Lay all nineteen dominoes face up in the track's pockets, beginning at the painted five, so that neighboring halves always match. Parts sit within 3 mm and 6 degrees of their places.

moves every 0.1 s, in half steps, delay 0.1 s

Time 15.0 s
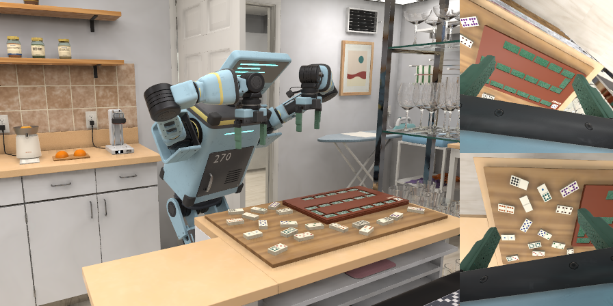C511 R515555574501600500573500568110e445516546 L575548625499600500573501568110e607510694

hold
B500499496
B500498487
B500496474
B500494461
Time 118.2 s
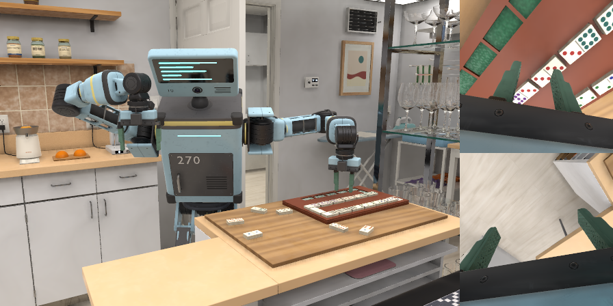C511 R422555562500600499600500498110e353515591 L600605599502600500592498460043e608546674

L388500460500438500500e526510421
L393500453500438500500
L398500443498438501500
L397500437498436501500
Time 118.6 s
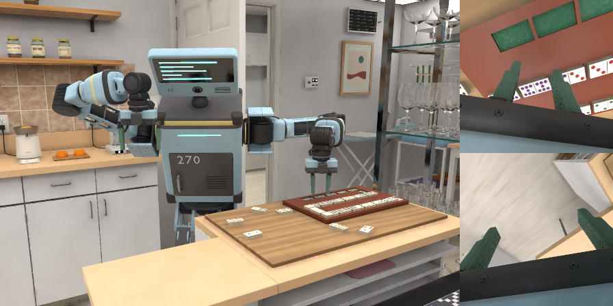C511 R422555562500600499600500498110e353515591 L576604589502600500600498506043e613548653

L393500437498436501500
L386502445499438503500
L382502454499440503500
L378506468498438501500
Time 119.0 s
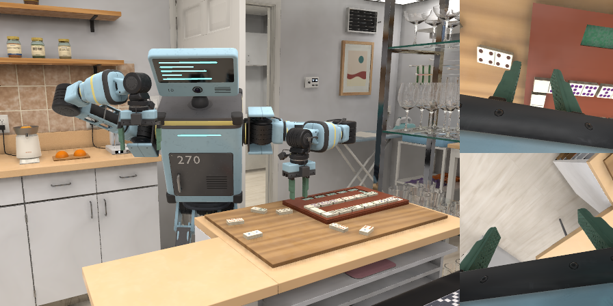C511 R422555562500600499600500498110e353515591 L552605577500600501587499550043e611553621

L380510479498438501500e448518368
L396516490498446501500e445512391
L417522499498456501500
L446522503498472501500
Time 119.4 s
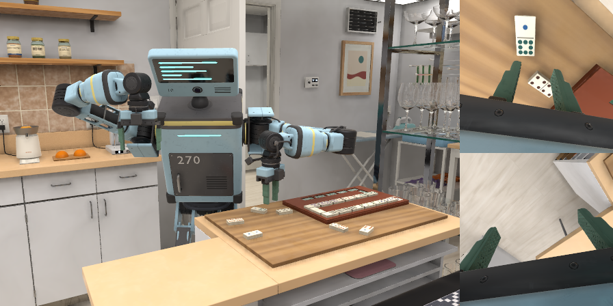C511 R422555562500600499600500498110e353515591 L528607573501600500559500581043e599557597

L473516501498484501500
L489508501
L497506502501498502500
L500502500
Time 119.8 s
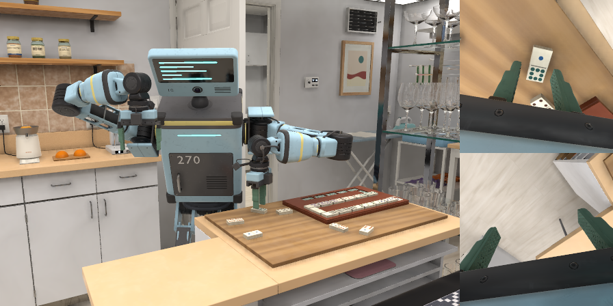C511 R422555562500600499600500498110e353515591 L522610573500600500550500587043e597559593

hold
hold
hold
L504512502
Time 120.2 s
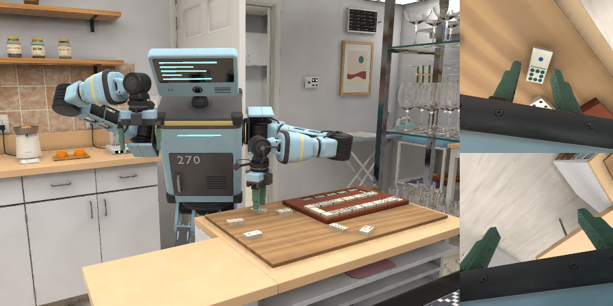C511 R422555562500600499600500498110e353515591 L522611573500600500550500587043e597559594

L506520503500502500500
L506520503
L503514501
L500508500
